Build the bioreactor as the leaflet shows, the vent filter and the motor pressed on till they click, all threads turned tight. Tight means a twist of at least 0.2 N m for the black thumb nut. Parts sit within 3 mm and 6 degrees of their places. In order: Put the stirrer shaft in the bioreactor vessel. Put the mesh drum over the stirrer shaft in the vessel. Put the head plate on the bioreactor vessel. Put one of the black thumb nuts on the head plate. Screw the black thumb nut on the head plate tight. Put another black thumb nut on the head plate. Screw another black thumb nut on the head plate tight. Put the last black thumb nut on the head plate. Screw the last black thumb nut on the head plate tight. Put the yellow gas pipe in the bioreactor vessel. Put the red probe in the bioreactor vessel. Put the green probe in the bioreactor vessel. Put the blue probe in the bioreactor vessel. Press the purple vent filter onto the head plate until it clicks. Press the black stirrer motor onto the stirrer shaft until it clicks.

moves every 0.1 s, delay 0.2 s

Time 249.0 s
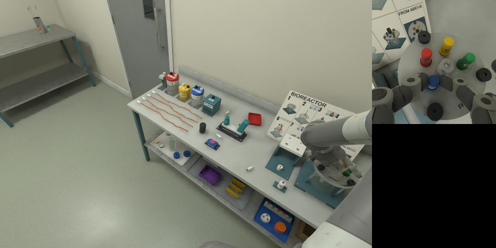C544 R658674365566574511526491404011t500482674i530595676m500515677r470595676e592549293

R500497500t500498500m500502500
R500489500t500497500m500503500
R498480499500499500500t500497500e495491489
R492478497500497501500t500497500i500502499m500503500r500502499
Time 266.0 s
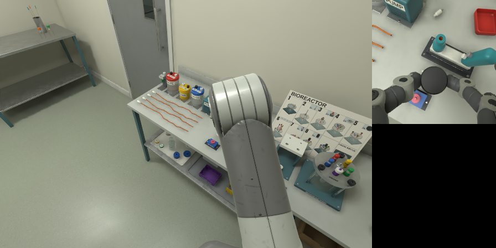C544 R554674429518583552596496473032t500470675i530598675m500526677r470594676e524555317

R549481471500506500500
R549482471500506499500
R549483471499506499500e522485482
R549484471499506500500e524486482
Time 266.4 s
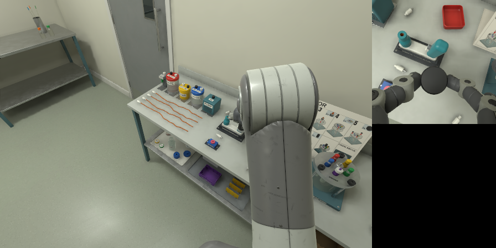C544 R575665416522584550594496465032t500470675i530595676m500526677r470594676e534545309

R550485470500506500500
R549486470500506500500
R549487470500506500500
R550488470500506500500
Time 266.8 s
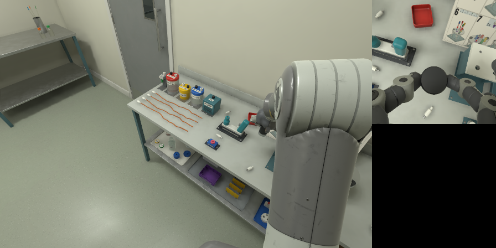C544 R597658403527584548590496457032t500470675i530595676m500526677r470594676e544539300

R551488470499506500500
R550488470499506500500
R550489471500506500500
R550490470500505500500
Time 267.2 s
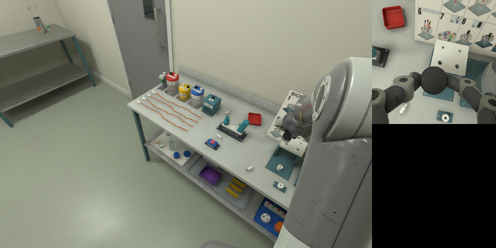C544 R623652388531584544585496448032t500470675i530595676m500526677r470594676e555535292

R550492470500505499500
R550493469500505499500
R549495470500504500500
R548497471500504500500
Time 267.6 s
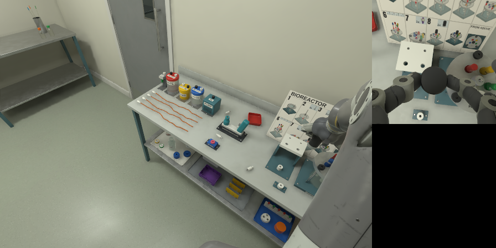C544 R642649376535584542581495442032t500470675i530595676m500526677r470594676e562535288

R541501475500503500500
R530505482500502500500
R519510488
R508515495500501499500
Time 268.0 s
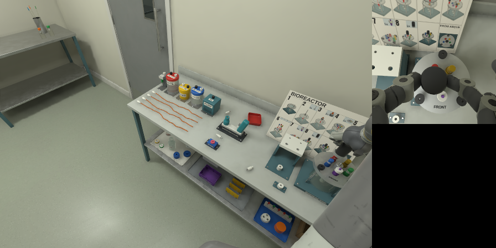C544 R663648363537584540578496437032t500470675i530595676m500526677r470594676e572536285

R501513499
R499506501
hold
R500499499
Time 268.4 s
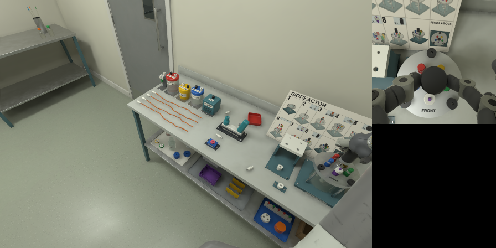C544 R668654360538584539577495436032t500470675i530595676m500526677r470594676e577538286

hold
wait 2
R499500500
hold
hold
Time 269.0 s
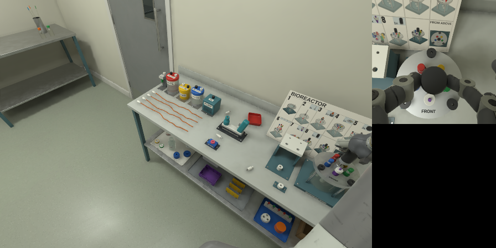C544 R668654360538584539577495436032t500470675i530595676m500526677r470594676e577538286

hold
R499503499
R499508500
R499510500
R500510500
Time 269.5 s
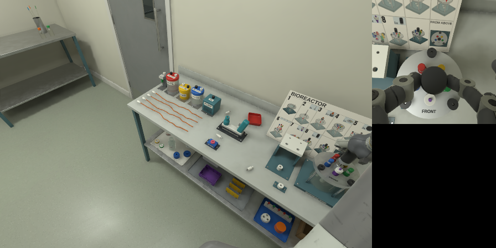C544 R668655360538584539577495436032t500470675i530595676m500526677r470594676e577538286

R500508500
R500506500
R499507499
R499509499
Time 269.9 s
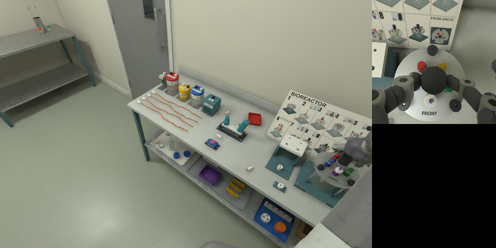C544 R668660360538584539577495436032t500470675i530595676m500526677r470594676e580540287

R500510500
R500510500
R499509500
R499512500
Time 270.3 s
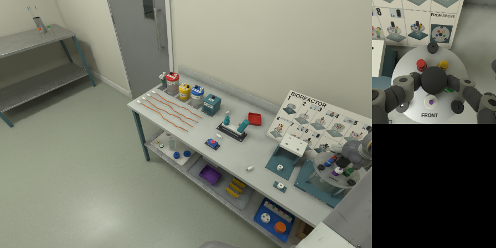C544 R668664360538584539577495436032t500470675i530595676m500526677r470594676e582541288

R500515500
R499516499t500527490m500459480
R500516499
R500516499499500502500t500528489m500457479
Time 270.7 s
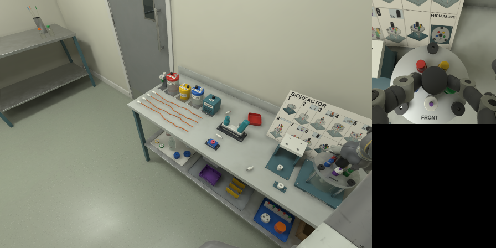C544 R668665361539583540577495436032t500471674i530595676m500526677r470594676e584542288

hold
Rt500529489m500456479
R500515499m500456478
R500511499
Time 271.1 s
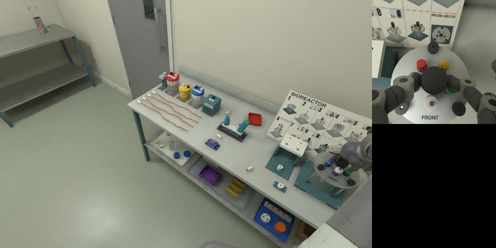C544 R668665361539583541577496436032t500471674i530595676m500526677r470594676e585542287

R500506499
R500503499
R500500500
R500498500
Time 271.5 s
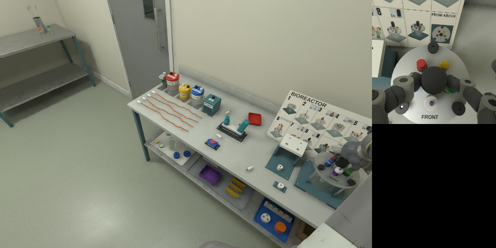C544 R668664360538583540577496436032t500471674i530595676m500526677r470594676e583541287

R500497500t500529489m500457479
hold
hold
R500499500t500515495m500477492
R500500500t500500499m500499500
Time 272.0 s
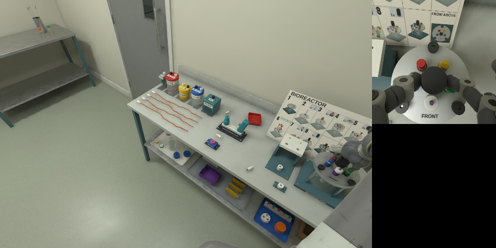C544 R668664360538584539577496436033t500470675i530595676m500526677r470594676e582541288

Rt500498500m500501500
R500498500t500498500m500502500
R500490500t500497500m500503500
R499480499t500492500i500509496m500509500r500509496
R494469495t500481500i500517491m500517500r500519490
R489463490t500476501i500521487m500524501r500523486
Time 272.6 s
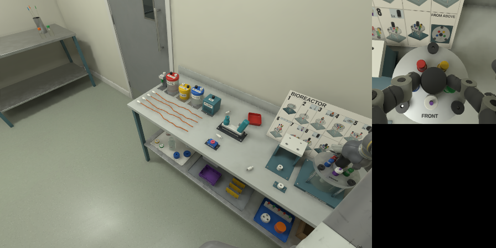C544 R668662360538584540577496436039t500467675i530595676m500529678r470594676e581541287

R481462483t500482501i500518487r500518487
R475466478i500512491m500511500
R476475478i500509493r500507494
R481485482r500505496
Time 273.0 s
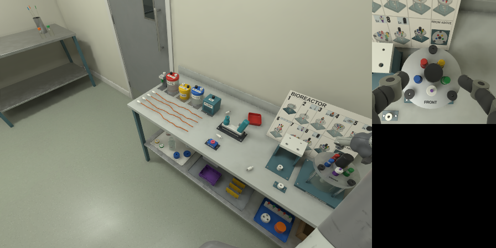C544 R663647356538584540577496436081t500447676i530615665m500551679r470617664e570534280

R490494490
Rt500499500i500501499
hold
R500500501
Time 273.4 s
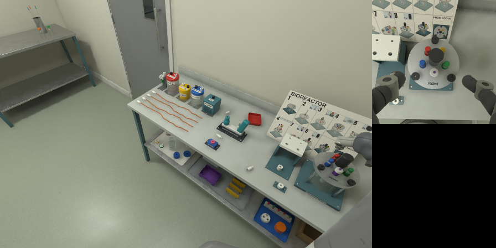C544 R655639349538583540577496436089t500443676i530624657m500555678r470624657e561529271

hold
Ri500502498
hold
hold
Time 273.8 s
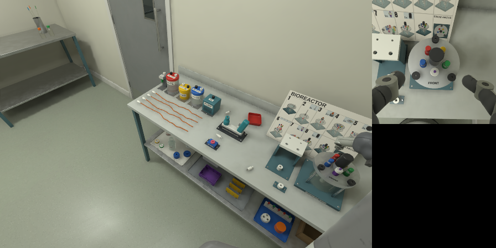C544 R655639349538584540577496436089t500443676i530623658m500555678r470624657e561529271

hold
hold
hold
hold
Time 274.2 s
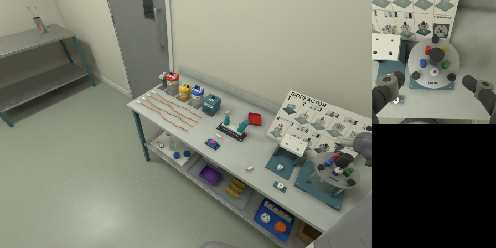C544 R655639349538584540577496436089t500443676i530623659m500555678r470624657e561529271

hold
hold
hold
hold
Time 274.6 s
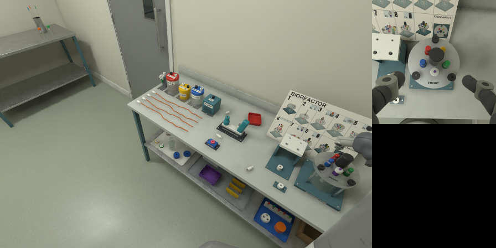C544 R655639349538584540577496436089t500443676i530623659m500555678r470624657e561529271

done
